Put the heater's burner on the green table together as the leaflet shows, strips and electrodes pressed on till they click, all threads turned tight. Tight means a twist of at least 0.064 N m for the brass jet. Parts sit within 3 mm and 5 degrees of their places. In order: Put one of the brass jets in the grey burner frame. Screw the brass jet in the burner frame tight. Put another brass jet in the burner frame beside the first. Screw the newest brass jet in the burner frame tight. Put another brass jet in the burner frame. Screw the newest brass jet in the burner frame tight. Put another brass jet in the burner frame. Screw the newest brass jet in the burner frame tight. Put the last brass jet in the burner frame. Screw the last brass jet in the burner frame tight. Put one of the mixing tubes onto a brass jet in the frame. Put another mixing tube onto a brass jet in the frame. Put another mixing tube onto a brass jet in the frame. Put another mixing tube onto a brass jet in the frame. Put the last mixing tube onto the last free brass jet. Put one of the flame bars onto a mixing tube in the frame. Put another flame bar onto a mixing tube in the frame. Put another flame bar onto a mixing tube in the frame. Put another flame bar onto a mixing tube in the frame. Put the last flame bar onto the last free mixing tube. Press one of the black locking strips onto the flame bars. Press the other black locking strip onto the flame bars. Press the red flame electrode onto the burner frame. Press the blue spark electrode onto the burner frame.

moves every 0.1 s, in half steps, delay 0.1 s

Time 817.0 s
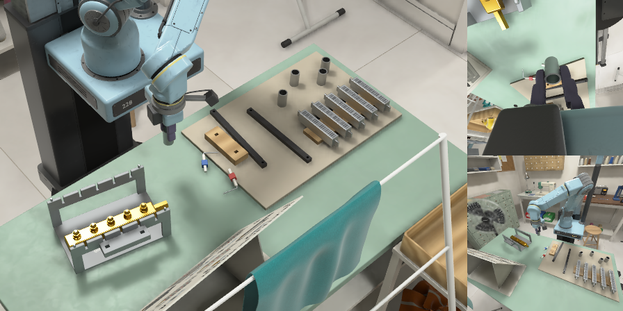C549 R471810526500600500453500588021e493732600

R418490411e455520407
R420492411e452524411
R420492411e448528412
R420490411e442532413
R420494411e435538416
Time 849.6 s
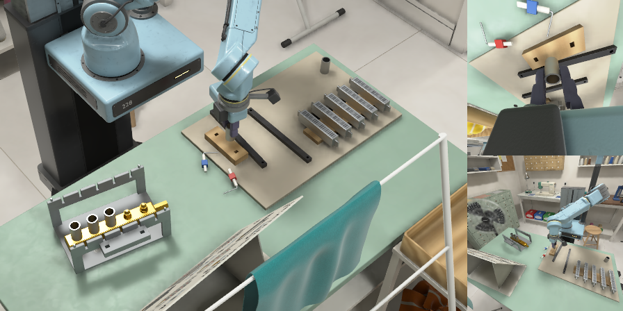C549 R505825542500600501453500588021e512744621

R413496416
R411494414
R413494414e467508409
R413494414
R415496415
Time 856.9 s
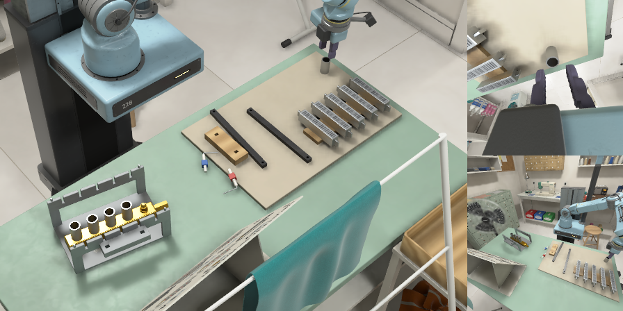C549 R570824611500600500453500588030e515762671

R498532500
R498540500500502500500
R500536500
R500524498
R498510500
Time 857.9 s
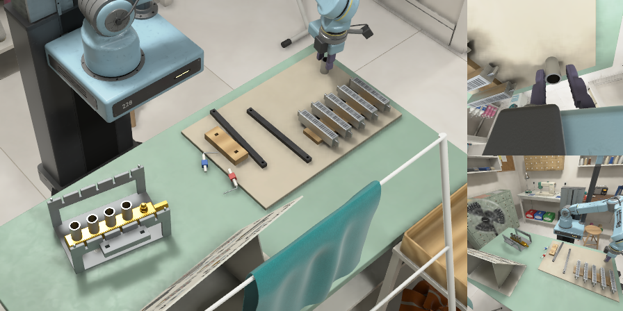C549 R570834611500600500453500588030e517767672

hold
hold
hold
hold
hold
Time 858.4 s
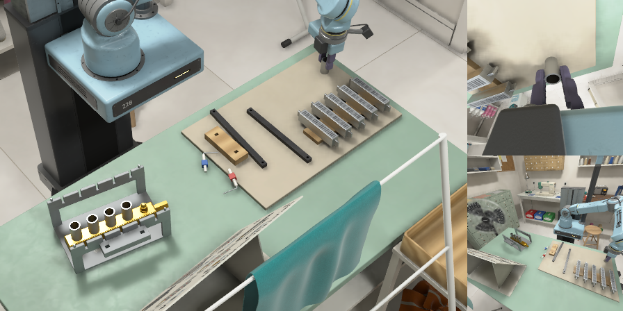C549 R570834611500600500453500588021e517767672

hold
hold
R498488498
R495476493
R479470478
R461472457
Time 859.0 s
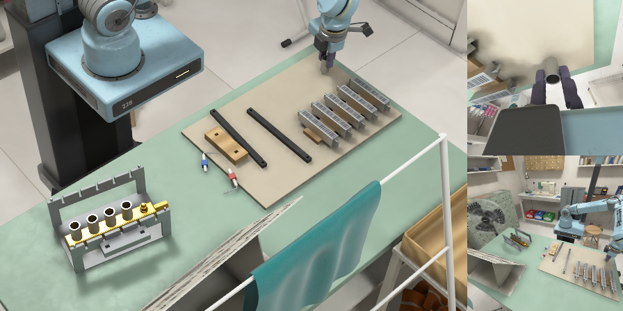C549 R569831611500600500453500588021e516766672

R442478435e494470475
R428488421e499474467
R423496418
R421496416
R423496416
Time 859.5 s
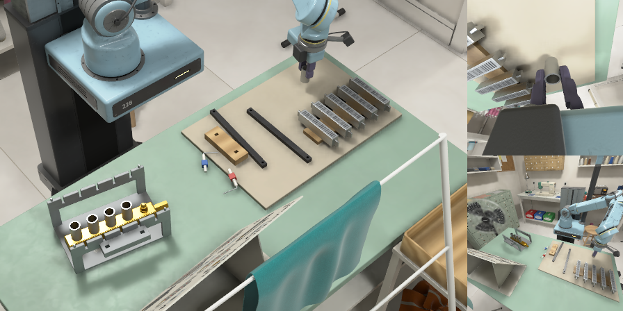C549 R553827593501600501453500588021e515757664

R423496416
R421496416
R421496416e501480433
R423496416e501484431
R425496416e496484426
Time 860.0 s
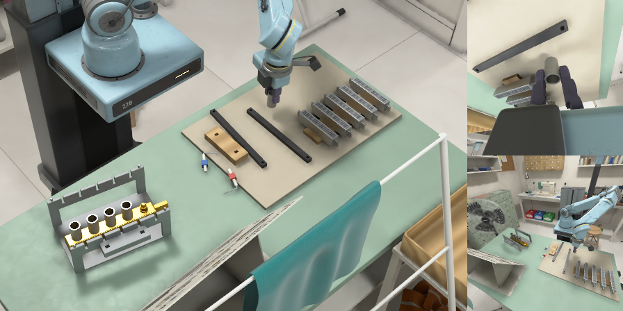C549 R531826571500600501453500588021e515749646

R423496416e493484420
R423494416e490486417
R423494416e488488415
R423496416e484492414
R423496416e480494413
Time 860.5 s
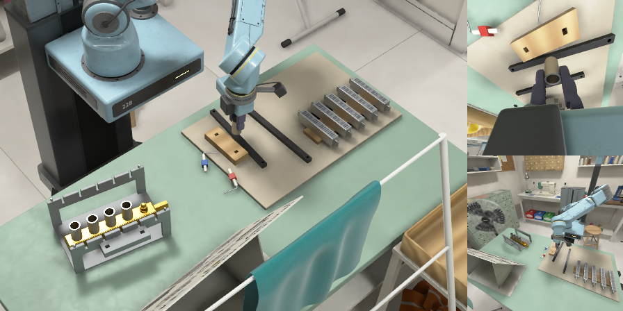C549 R509825548500600501453500588021e513745624

R421496414e477496409
R423496416e475500411
R423496416e470504412
R423496416e466506413
R423496416e462508414
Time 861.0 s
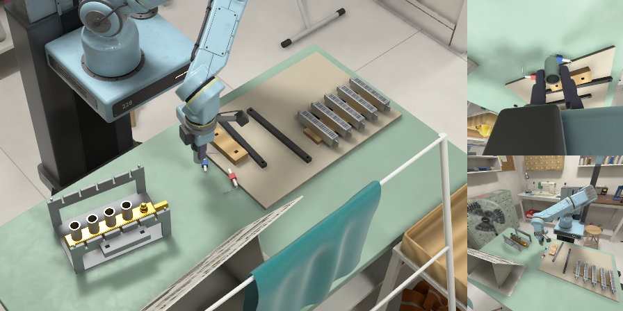C549 R488824525500600501453500588021e506745599

R421496416e458512414
R425496418e455516417
R431496428e455516428
R443496440e459516440
R463496457
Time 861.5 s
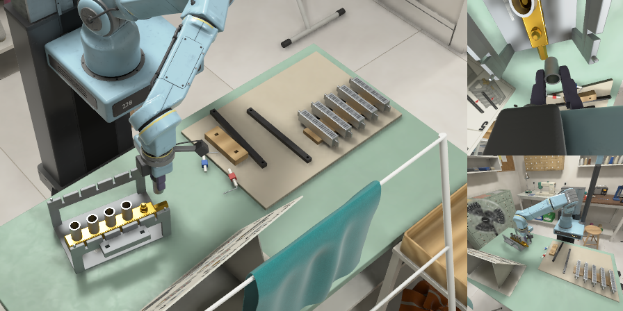C549 R467823503500600501453499588021e494748576

R476498474
hold
R496500497
hold
hold
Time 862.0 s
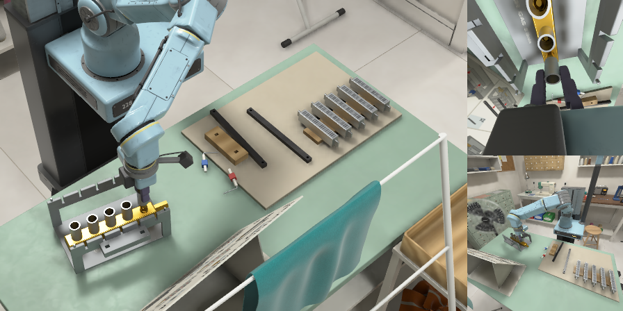C549 R461822497500600500453500588021e489750570

hold
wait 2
R502508500
R502518498500498500500
R502526498
R500528500
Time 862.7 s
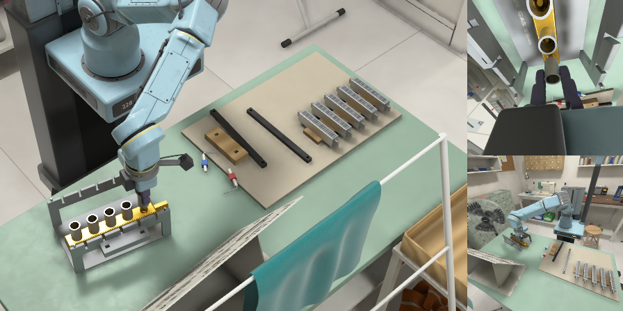C549 R461825496500600500452500588021e489751570

R500524500
R500516500
R500508502
hold
hold
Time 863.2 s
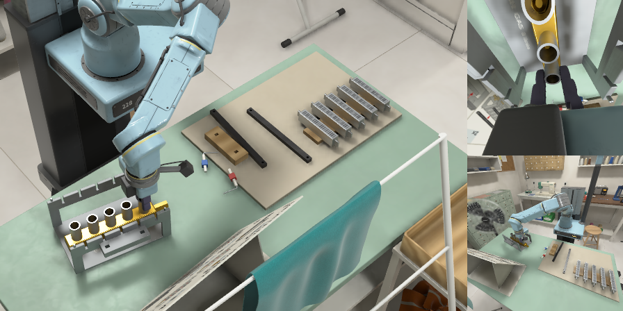C549 R461829496500600500452500588021e490753568

hold
R500500500500500500510
R500500500500500500509
hold
hold
R500494498
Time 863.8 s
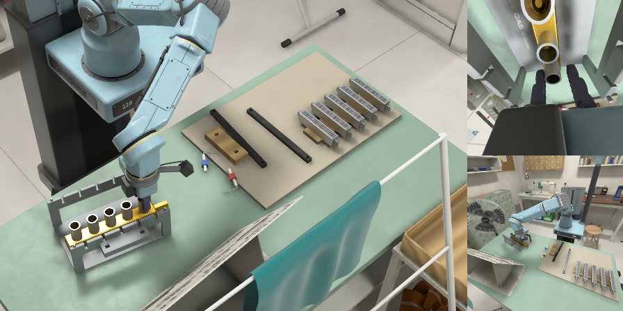C549 R461829496500600500452500588031e490753568

R501482496
R502460498
R506436503500498500500
R526436516500488500497e503466533
R558458538500470500500
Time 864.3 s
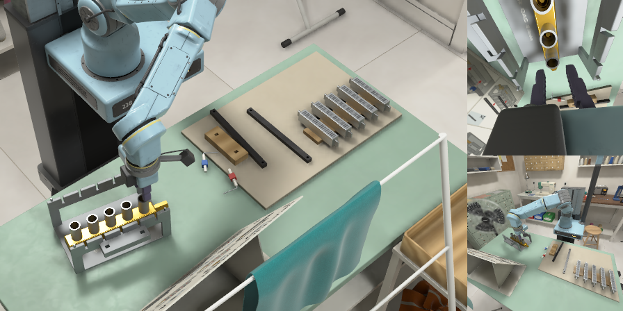C549 R462819497500600500451500587028e489749571

R588484557500456500500
R597500565500450500500
R598508565500448500500
R600510568500448500500e529482568
R600510570500448500500
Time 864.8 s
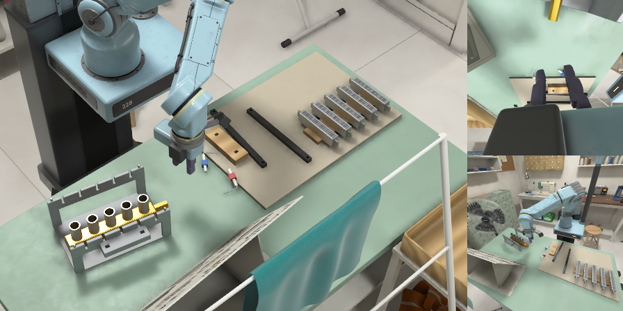C549 R486816512501600500419500558027e495740587

R602510568500448502500
R600508566500448502500
R602508566502448500500
R600510568502448498500e517500545
R600510568500448498500
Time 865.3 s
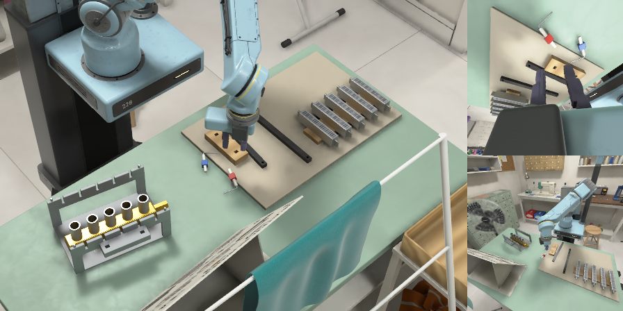C549 R514819530500600500401500512027e500737603

R602510568500448500500
R600508566500448500500
R600510566500448500500
R600510568500448500500e525518531
R595510565500452500500
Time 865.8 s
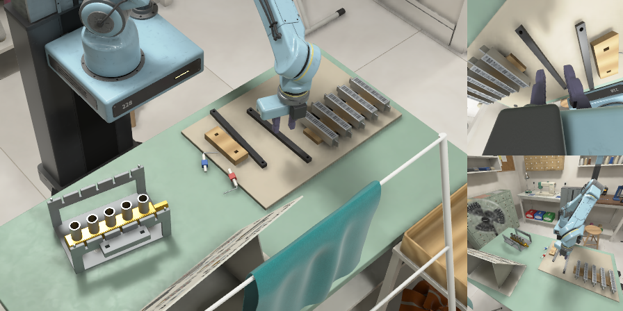C549 R542822548500600500407500463027e505739613

R582508556500458500500
R566506544500466498500
R544504528500478498500
R524502514500488500500
hold
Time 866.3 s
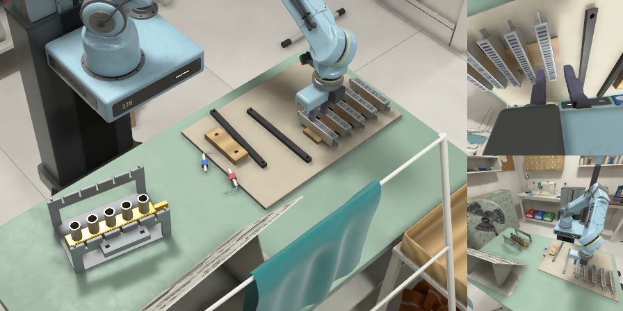C549 R560823560500600500423500436027e510743618

hold
R498500500
hold
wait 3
R500510500
R500522500
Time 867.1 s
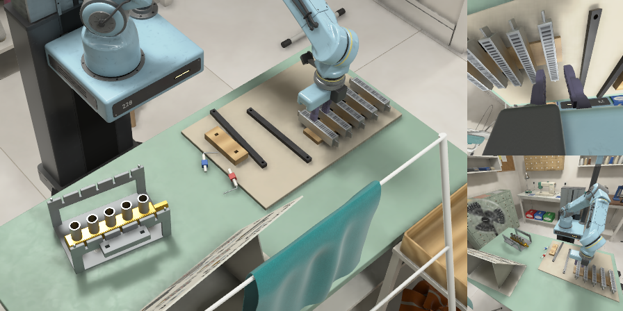C549 R561823560500600500424500435027e511744618

R500538500
R500548500
R500544500
R500528500500500498500
R498512500
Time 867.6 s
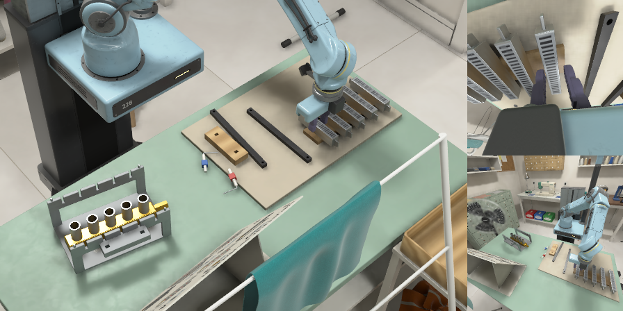C549 R561833560499600500424499435027e514748617

R498504498e504506503
hold
hold
hold
R500500500500500500473
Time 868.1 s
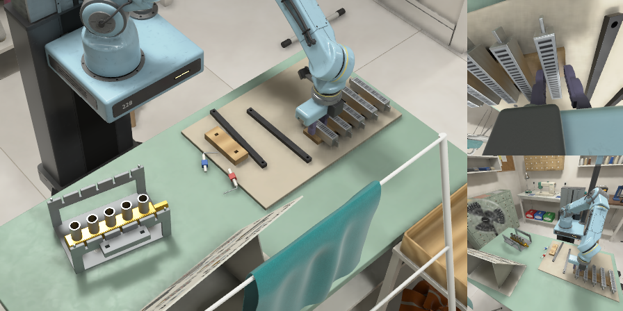C549 R561835560500600500424500435027e514749617

hold
hold
hold
hold
hold
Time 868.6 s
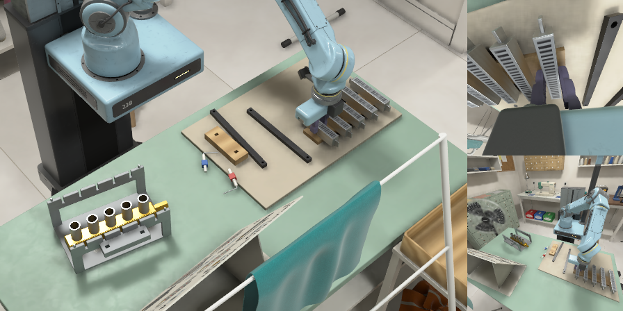C549 R561835560500600500424500435019e514749617

R500500500
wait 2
R500488500
R498474500
R491454494
R478444486500502500500
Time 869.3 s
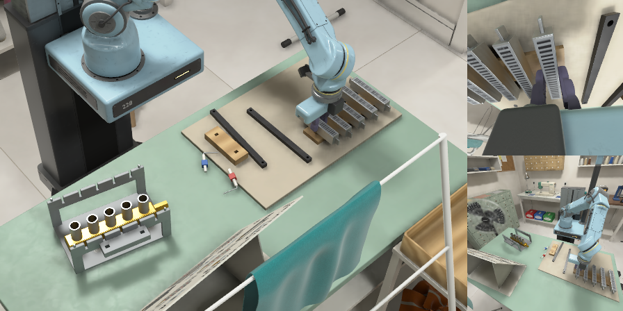C549 R560832560500600500424500435019e513747617

R449454467500504500500
R421474450500504500500
R407486440500506500500e466468472
R404490441500506502500e470474473
R403492439500506502500e467476466
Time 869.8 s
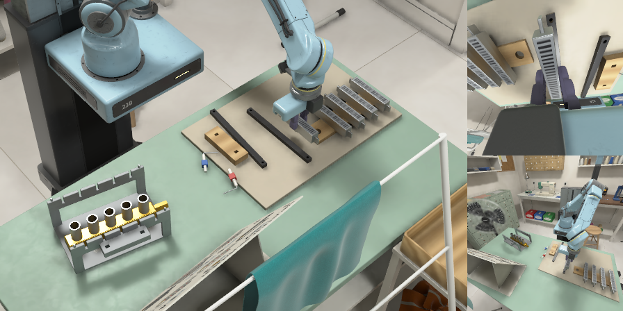C549 R544822550501600500422501438019e504738613

R399490436500506500500e464476461
R403490439500506500500
R403490439500506500500
R399492436500506502500
R401490439500506502500
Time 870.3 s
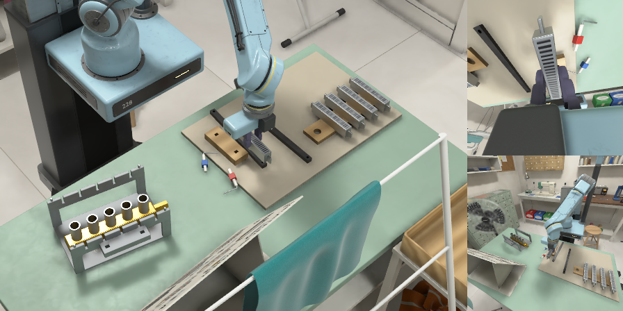C549 R517820534500600500418500442019e495732603

R401490439500508500500e467494456
R401490437500508500500e467498456
R403492439500506500500e465502454
R403492439498506500500
R403492439498506500500
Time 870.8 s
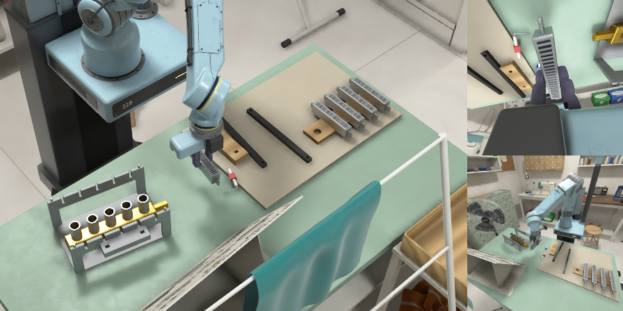C549 R490818517500600500415500447019e485730590

R405490439500506500500
R416492445500506500500
R426494455
R448496469500504502500
R467498480500504502500
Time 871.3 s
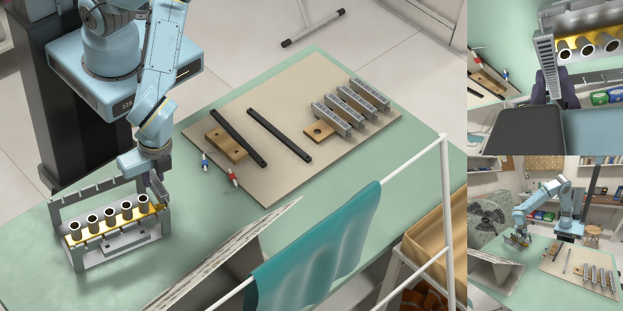C549 R466816503501600500413501451019e474732577

R487498492
hold
hold
R502500500
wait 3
R502508498
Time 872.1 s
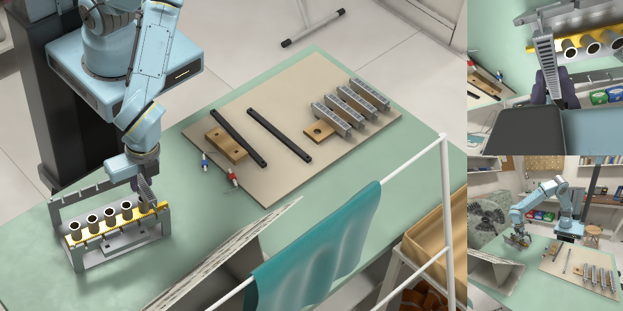C549 R462815500500600500412500453019e472733575

R502518498e511510494
R500526498
R500526500
R500522502
R500514500
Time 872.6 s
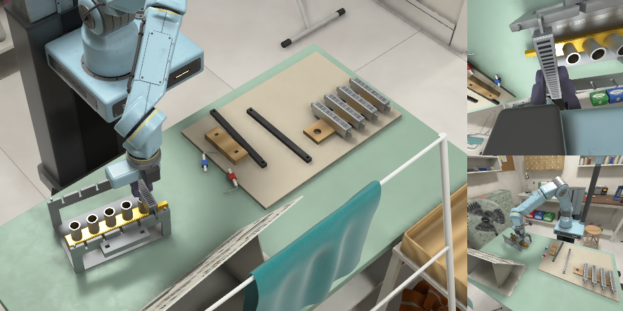C549 R462820500500600500412500453019e474735573

R500508500
hold
hold
R500502500498500498510
R500502500498500498508
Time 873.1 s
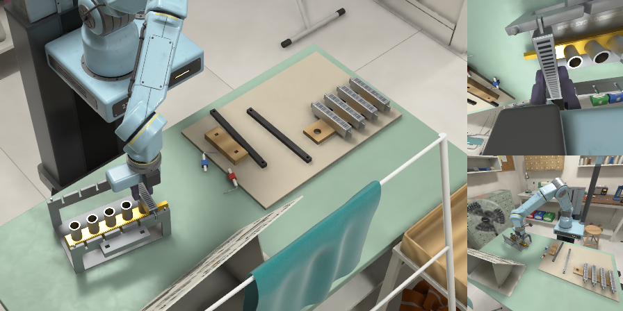C549 R462822500500600500412500453019e474736572

hold
R500498500500500500500
hold
R502488500
R504474503
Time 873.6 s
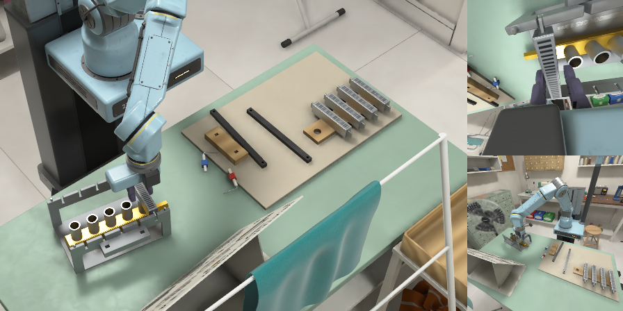C549 R462822500500600500412500453027e474736572

R506450503
R511434506
R538448525500498500500
R571474547500496500500e528480551
R591498560500494500500
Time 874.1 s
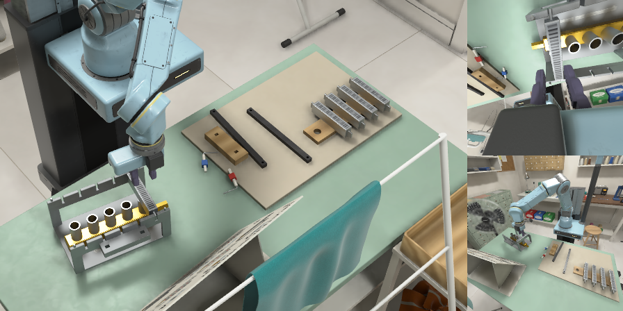C549 R466810502501600500412500452027e473730578

R597510563500494500500
R595514563502494500500
R597514563502494500500
R597514563500494500500e540502549
R597516563500494500500e542506550
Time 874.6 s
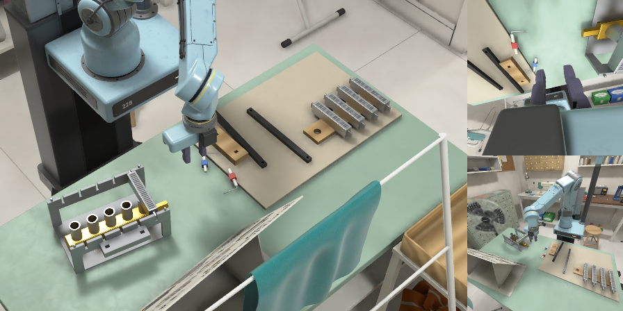C549 R492812519500600500415500448027e483728593

R599516563500494500500e539508545
R597514563500496500500e537510543
R597514563500494500500e538514541
R599516563500494500500e538518541
R597514563500494500500e536520537
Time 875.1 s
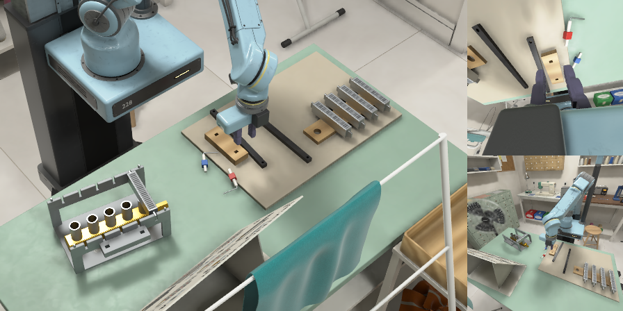C549 R519816536500600500418500443027e494730605

R598516565500494500500e538524537
R597514563500494500500e539528535
R597514563502494500500e539532533
R599514563500494500500
R595516561500496498500
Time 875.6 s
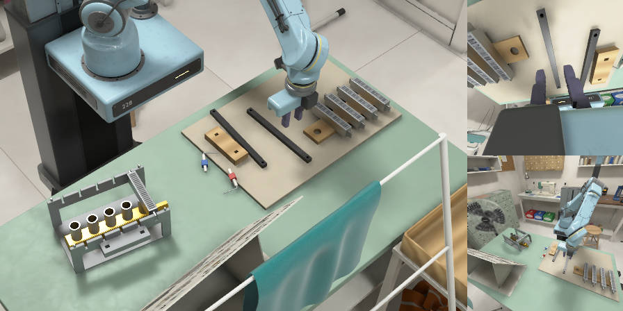C549 R547820553500600500421500439027e505737615

R586514557500496498500
R571512547500496500500
R551508533500496500500
R531504519
R513500508
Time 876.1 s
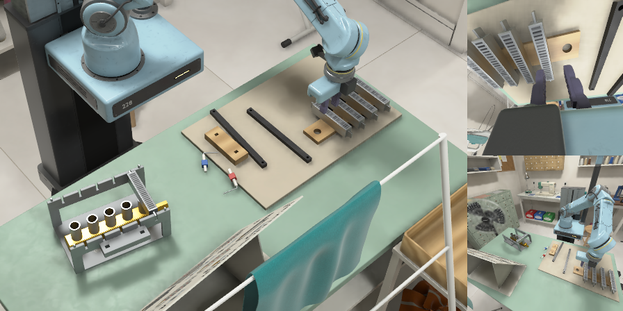C549 R568823567499600500424499435027e513746621

hold
hold
hold
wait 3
R500510500
R500522500
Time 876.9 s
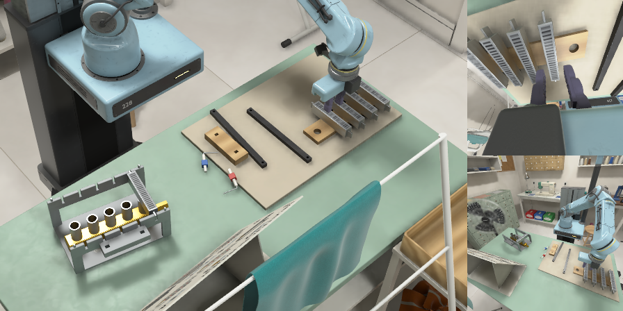C549 R570823568500600500424500435027e514747621

R500540498
R498548498e516522501
R498542500e514520502
R500526500e508512499
R498514498e504506499
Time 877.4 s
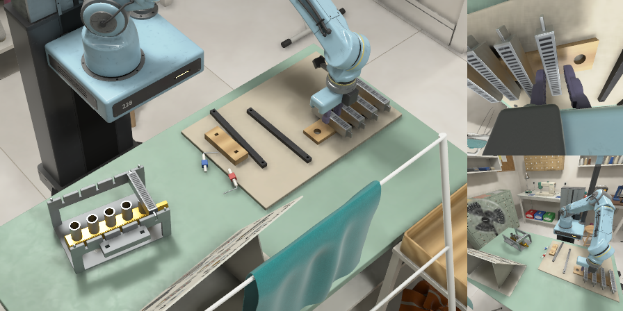C549 R569833567500600500424500435027e516751621

hold
hold
R500498500502500500473
hold
hold
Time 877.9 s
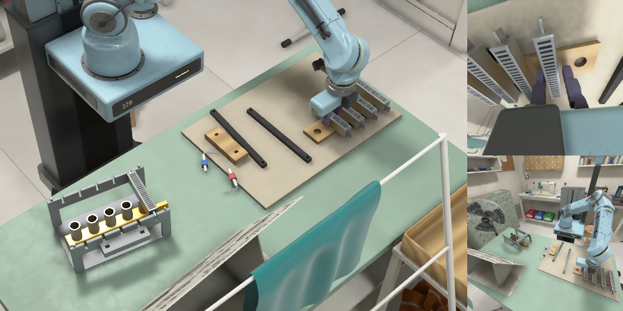C549 R569834567500600500424500435021e517752621

hold
hold
hold
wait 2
R500490500
R498474500
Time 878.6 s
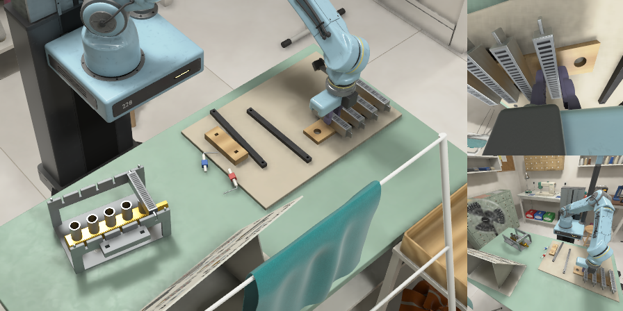C549 R569834567500600500424500435019e517752620

R491454494
R478444486
R451452467498502500500
R423470451500504500500
R408482442500506500500e463462478
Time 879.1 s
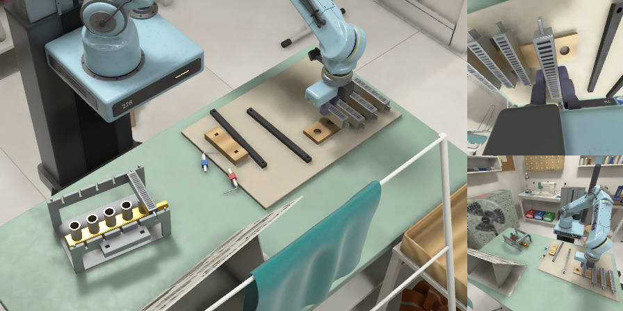C549 R564824564500600500423500436019e512744620

R405486439500506500500e465466478
R404486441500506500500
R403486437
R403488437500504502500
R403488439500506502500
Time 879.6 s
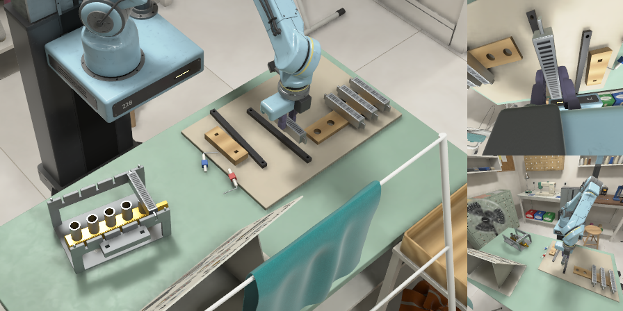C549 R537820547501600500420501440019e501734612

R403486439500506500500
R403486439500506500500e466486464
R405488439e470492462
R403486437500504502500e467492458
R401486437500506500500e465492454
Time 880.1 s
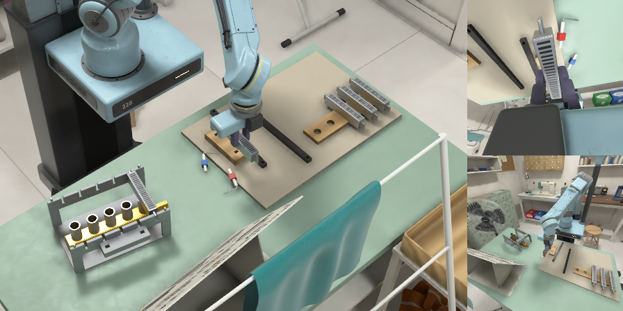C549 R511816531500600500418500443019e491730601

R401488437500506500500
R405488437500506500500
R403486437500506500500
R405486439500506500500
R405488439e468510452
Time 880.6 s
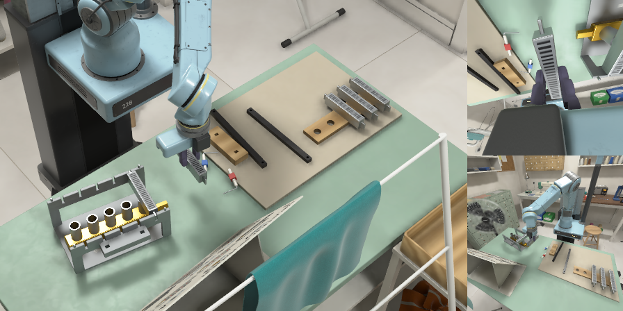C549 R483813514500600501415501448019e480728588

R403488437500504502500
R405490439500506502500
R418500448500506500500
R438516461
R465524478498502500500
